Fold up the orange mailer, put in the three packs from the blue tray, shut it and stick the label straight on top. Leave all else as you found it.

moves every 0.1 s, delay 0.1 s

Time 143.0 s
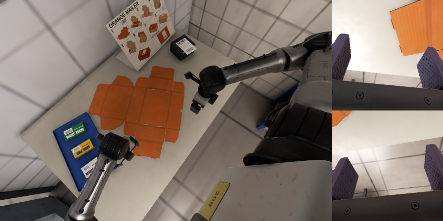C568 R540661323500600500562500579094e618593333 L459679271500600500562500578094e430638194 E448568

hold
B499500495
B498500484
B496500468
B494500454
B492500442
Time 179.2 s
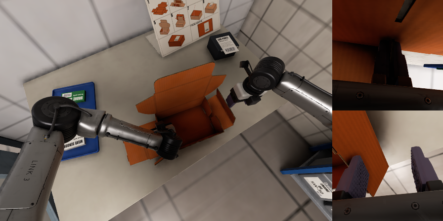C566 R570639320497600501598503519065e634597265 L493667305477577560406500465003e429599286 E494566

R479494478498529498500
R481499476499530500500e495506502
R481503475500530500500e496507501
R482507475500529500500
R483512474499527500500
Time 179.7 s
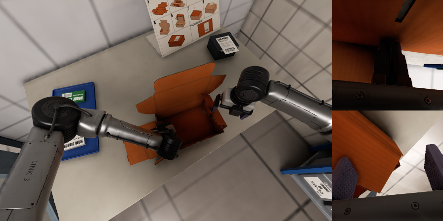C566 R558638308500600500594500466094e630601268 L493667305477577560406500465003e429599286 E494566

R485516476499523500500
R488519479500518500500
R492521486501509502500
R495521493502499504500
R500516498502490504500
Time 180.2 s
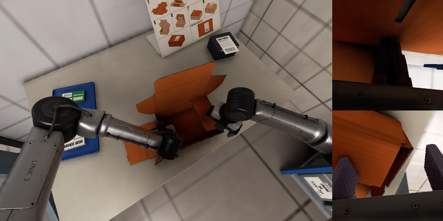C566 R551647299497600502579504438094e627609266 L493667305477577560406500465002e429599286 E494566

R503510501502486502500
R504505501501490500500
hold
hold
hold
R502506498501498502473
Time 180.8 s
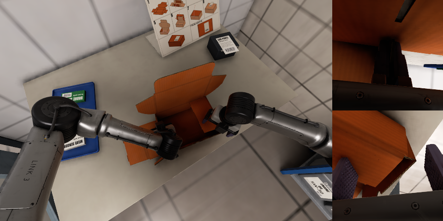C566 R551650299493600504586508450094e629609263 L493667305477577560406500465002e429599286 E494566

R502510498502497504500
R499509499501497503500
R497506501499496500500
R496504503498494498500
R497503503498492497500
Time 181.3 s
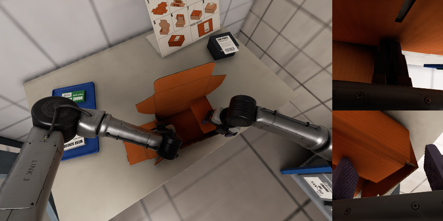C566 R550652300488599507588513454088e630610262 L493667305477577560406500465003e429599286 E494566

R498503502497493497500
R499503501498496496500
R499506502499498496500
R499509502498499496500
R499512501498499496500
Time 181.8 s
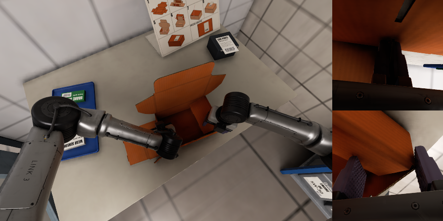C566 R550654301495600502592506462069e626611265 L493667305477577560407500464003e429599286 E494566

R499513501499498497460
R502512502499487498460
R505510505500476499460
R508508508500470500500
R509506508500468500500
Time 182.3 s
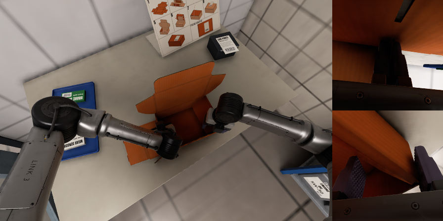C566 R551659302500600500598500480068e625612267 L493667305477577560407500464002e429599286 E494566

R508506507500470500463e504491502
R507507505500473500500e503492502
R507507503500480500500
R505506501500488499500
R504507500500494499500
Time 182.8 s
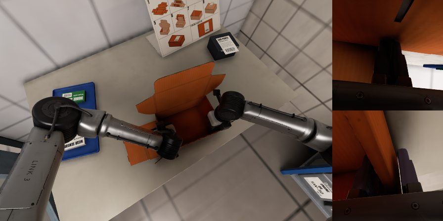C566 R553663305499600500595501531026e626608267 L493667305477577560407500464002e429599286 E494566

R503507500
hold
hold
hold
R502501499500501499495
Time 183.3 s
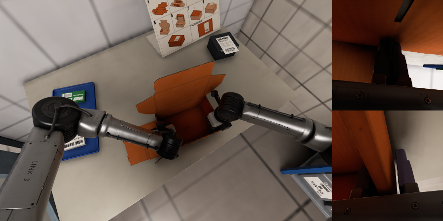C566 R554665306499600500593501536025e626609267 L493667305477577560407500464002e429599286 E494566

hold
R502500499500500500495
hold
R502500499500500500495
hold
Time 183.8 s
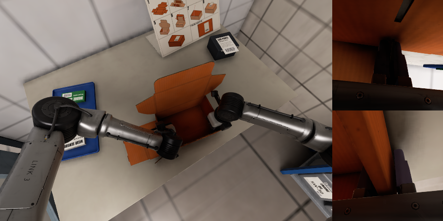C566 R554665306500600500593500536020e626609267 L493667305477577560407500464002e429599286 E494566

R502500499500500499495
hold
R502500499500501500496
hold
R501501499500500500497
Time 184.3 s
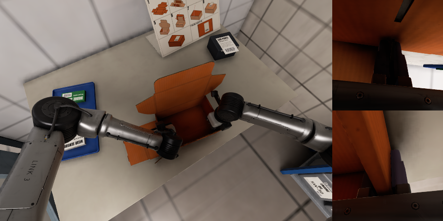C566 R554665306500600500593500536012e626609267 L493667305477577560407500464002e429599286 E494566

R501503499
R501506499500501499497
R501510499
R501513499
R501515498499501500497
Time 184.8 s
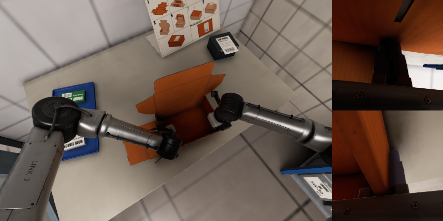C566 R554666306500600500593500536010e626609267 L493667305477577560407500464002e429599286 E494566

R501516498
R501518498
R501518498
hold
hold
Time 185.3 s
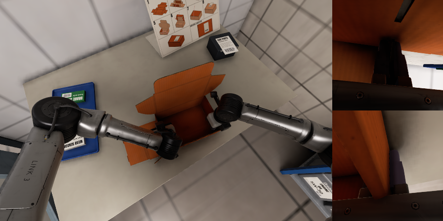C566 R554666306500600500593500536010e625610267 L493667305477577560407500464002e429599286 E494566

L500505499499501500519
L501501500
L501500500
L501497499
L503481492
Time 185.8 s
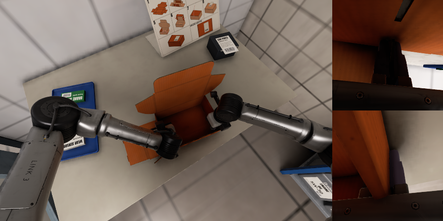C566 R554666306500600500593500536009e625610267 L493667305477577560407500464005e429599286 E494566

L504464485500499500500
L503457478499493497500
L500460473497485493478e501483505
L495471469493472487500e502475507
L491482467491460482500e501472506
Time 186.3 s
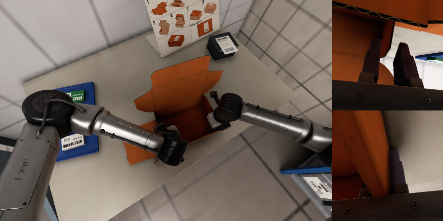C566 R554666306500600500593500536009e625610267 L494649296476579556411504455021e429592288 E494566

L490489466490453480500e491479503
L492492465489452478500e482487499
L495498464489452478500e476507493
L499503465489453479500e472527487
L504509468489453479500e472538482
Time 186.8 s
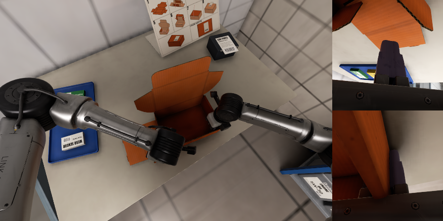C566 R554666306500600500593500536009e625610267 L491643278479596519477514404000e423584289 E494566

L506513472491452481500e475540480
L506513478496450488500
L505512484499449496500
L505512489500448499500
L505514491500448500500
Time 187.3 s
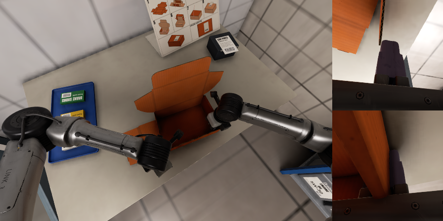C566 R554666306500600500593500536009e625610267 L494649265500600500566500425000e414604280 E494566

L506517493500448500500
L507521495500448500500
L509524498500450500500e508532481
L509524500500456500500e508527483
L505515500500473500500
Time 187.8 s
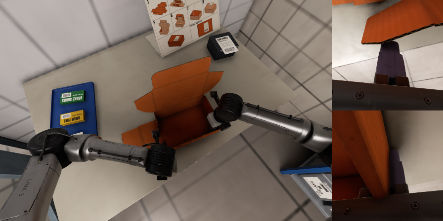C566 R554666306500600500593500536009e625610267 L498659262500600500599500512000e417622271 E494566

L501505499
hold
hold
L499500499500500500500
R500517498500501500495 L497501501
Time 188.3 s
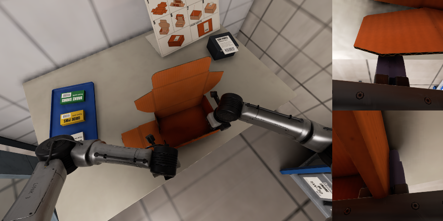C566 R554666306500600500593500536009e625610267 L500662262500600500594500535000e419626268 E494566

L489501512
L480500522500499500500
R500517498500501499500 L474500522
L474500517
L484500519
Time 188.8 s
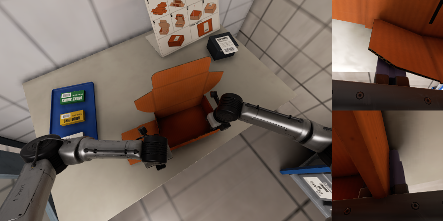C566 R554666306500600500593500536009e625610267 L492663271500600500593500536000e411623267 E494566

L497500523
L507500525
L512500524e514494512
L515500518e517495511
L515500512e517498509
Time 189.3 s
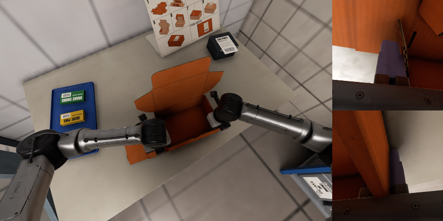C566 R554666306500600500593500536009e625610267 L494663283500600500593500536000e411619270 E494566

L510500511
L505500512
L508500511
L514500507
L518500502
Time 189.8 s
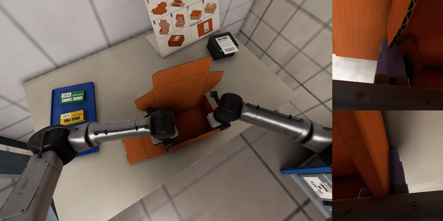C566 R554666306500600500593500536009e625610267 L500663290500600500593500536000e418618273 E494566

L519500498
L517501492
L513501488
L507501491
hold
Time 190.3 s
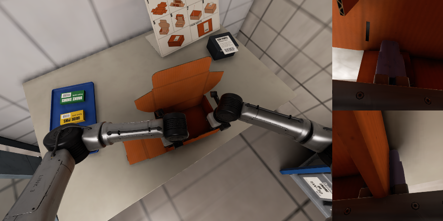C566 R554666306500600500593500536009e625610267 L509662287500600500593500536000e427620275 E494566

L500500498
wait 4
L498501499
L488501505
L476500509
L471500505
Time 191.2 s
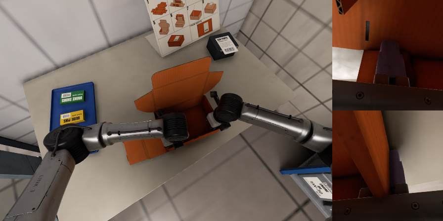C566 R554666306500600500593500536009e625610267 L507663288500600500593500536000e426620275 E494566

L474500496e476496494
L479501487e479497494
L480501484
R501515498 L472501487
R501512498 L461501491500501500500
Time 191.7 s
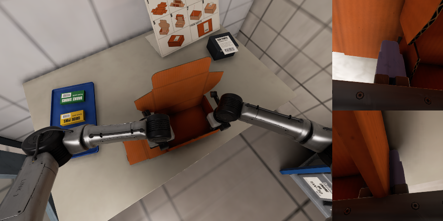C566 R554666306500600500593500536009e625610267 L495663286501600500593499536000e414619271 E494566

R500510498 L451502493500502500500
R500508498 L447504493500503500500
R500507498 L445505492
L447505492499502501500e456483472
L455508492499502501500
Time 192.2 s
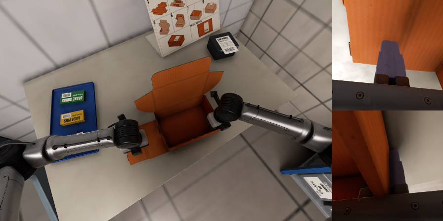C566 R554666306500600500593500536009e625610267 L469664282501600500594499533000e390614259 E494566

L465511493500502500500
L479516495
L492517498
L499511500
L500504499
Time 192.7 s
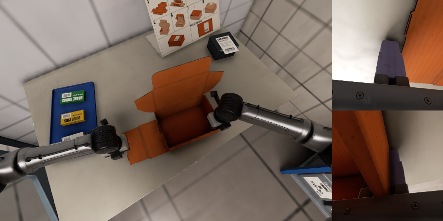C566 R554666306500600500593500536009e625610267 L454670279501600500595499531000e378611249 E494566

hold
hold
L502503501
L505502502
L507502503
L507501504501501500500
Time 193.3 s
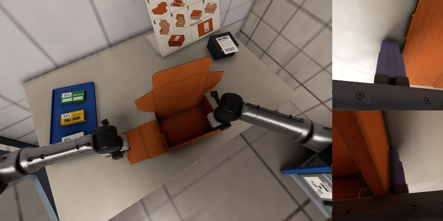C566 R554666306500600500593500536009e625610267 L454670280500600500595500531000e379611249 E494566

L504500502508501502500
L502499501515500504500
L502498500518500505500
L502498500518499504500
L502498500514493495500e494503489
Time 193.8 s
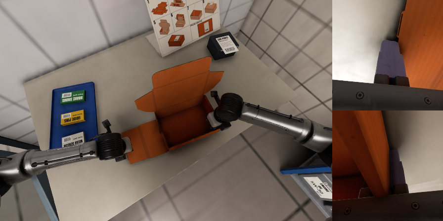C566 R554666306500600500593500536009e625610267 L456669281494598518595500530000e381613250 E494566

L503497499509488485500
L505492499507491480500
L507485500508497479500
L510477502506500484500
L514471503503501491500
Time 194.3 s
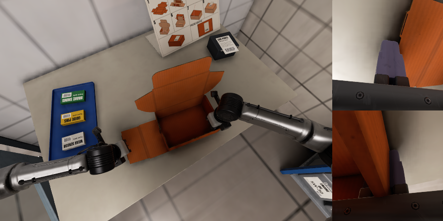C566 R554666306500600500593500536009e626610267 L457666281514592536587471540000e374613239 E494566

L519467506497502498500e508490524
L523466508492504503540e518488540
L526468511488505508540
L527472511484505511540
L529476511483505512540
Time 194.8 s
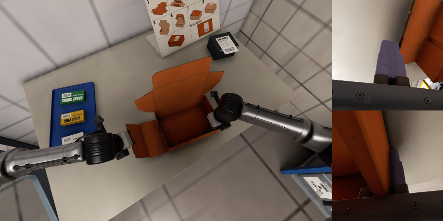C566 R554666306500600500593500536009e625610267 L467649285517595528588473539003e379608253 E494566

L530480511484504511540
L531484511487503509540
L530487510490502506540
L528490510494501503540
L526494509498500501540
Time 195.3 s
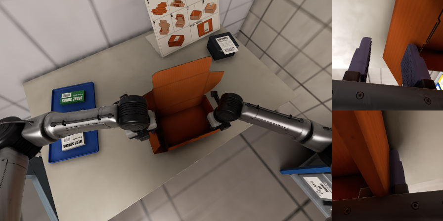C566 R554666306500600500594500535009e625610267 L483638291501600501593498536048e403603275 E494566

L524499509500500500537
L522503508e522498510
L519507506
L515511505
L511516503
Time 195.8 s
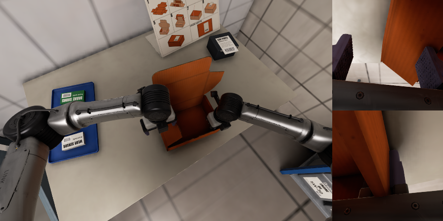C566 R554666306500600500594500535009e625610267 L496638296500600500593500536093e416602281 E494566

L506519502
L502521500
L497522498500500500460
L493521497500500500460
L492519496500500500460
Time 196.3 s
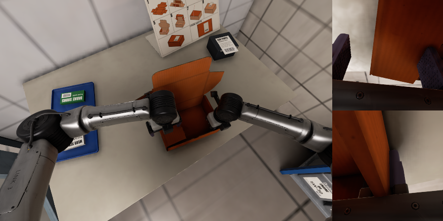C566 R554666306500600500594500535009e625610267 L499648297501600500593499536094e419607280 E494566

L494517497
L496515497
L495515497499500502460
L494515496499500502460
L494514497499500501460
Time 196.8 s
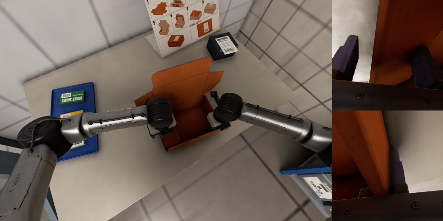C566 R554666306500600500594500535009e625610267 L497656297502600501593498536069e417611277 E494566

L494513497499500502460
L496510498
L499508499
L498507499
L498506498
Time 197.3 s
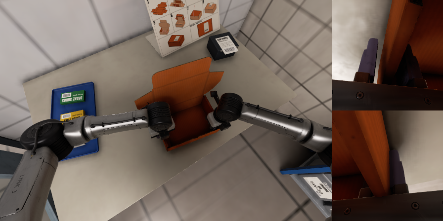C566 R554666306500600500593500536009e625610267 L496662296500600500593500536023e417614276 E494566

L498505498
L498505498
L498505498
L498504498
L498503498
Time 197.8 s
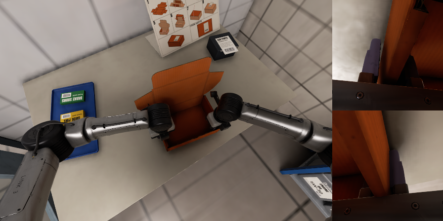C566 R554666306500600500593500536009e625610267 L496664296501600500593499536022e417615275 E494566

hold
hold
hold
L498501498500500500495
hold
L498501499499500500495
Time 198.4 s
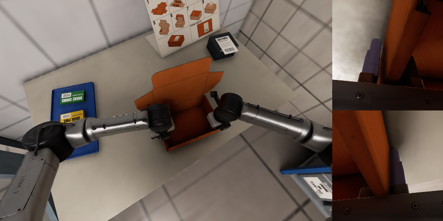C566 R554666306500600500593500536009e625610267 L496665296501600500593499536022e417615275 E494566

hold
L497501498500499501495
hold
L496501498499500501495
hold
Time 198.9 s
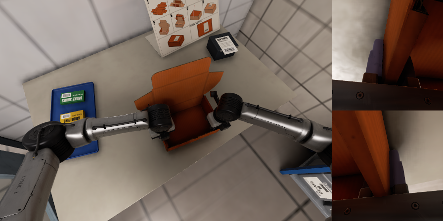C566 R554666306500600500593500536009e625610267 L497665296501600500593499536014e417615275 E494566

L497501499500500501496
hold
L497502499500500501497
L498504499
L498507499500500500497e500500500
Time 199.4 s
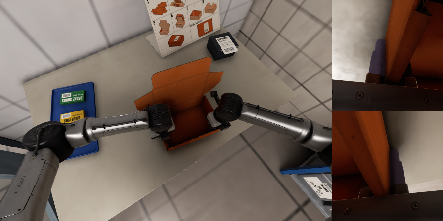C566 R554666306500600500593500536009e625610267 L496665296501600500593499536010e417615275 E494566

L498510499e500501500
L498512499
L499514499
L499516498500500500497
L499517498
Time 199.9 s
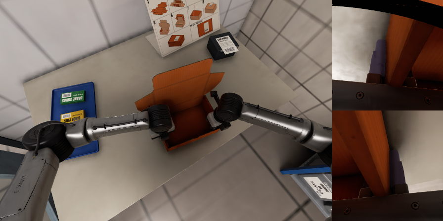C566 R554666306500600500593500536009e625610267 L496666296500600500593500536010e417615275 E494566

L499518498
hold
hold
hold
hold
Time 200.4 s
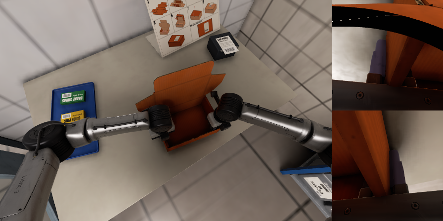C566 R554666306500600500593500536009e625610267 L496666296500600500593499536009e417615275 E494566

L499518498499500500521
hold
hold
L498518498
hold
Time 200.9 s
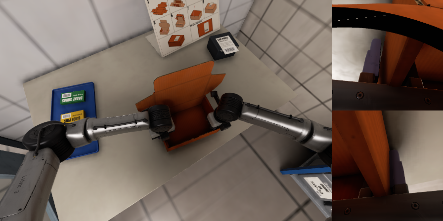C566 R554666306500600500593500536009e625610267 L497666296501600501593499536025e417615275 E494566

hold
L497516498
L497501498
L497481498
L498457498
L497442498500500500540e494472512
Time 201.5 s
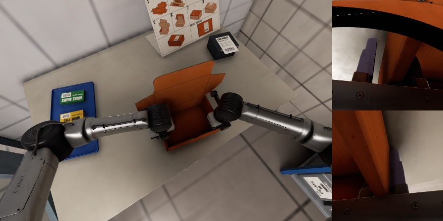C566 R554666306500600500593500536009e625609267 L496663296500600500593500536030e416614276 E494566

L481454490500505500540e480474504
L461472480500512500540e461481491
L447488478500516500540e448486479
L442497484499519500540
L441503498499523500540
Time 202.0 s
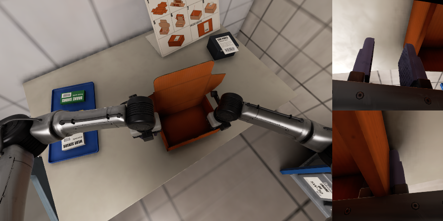C566 R554666306500600500593500536009e625610267 L482643290501600501598499522041e401603274 E494566

L441505514500526501532
L444506526500528501500
L448507532500529500500
L450508534500529500500
L450507535500529500500
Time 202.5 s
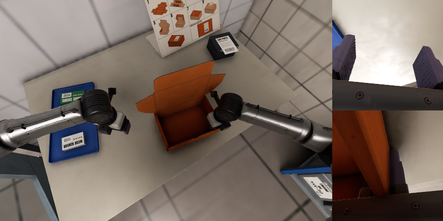C566 R554666306500600500593500536009e625610267 L451646299501600500596499473082e379595259 E494566

L450507535500530501500
L449507535500530501500
L450508535500529500500e496490499
L450507536501529500500
L450507536501529501500
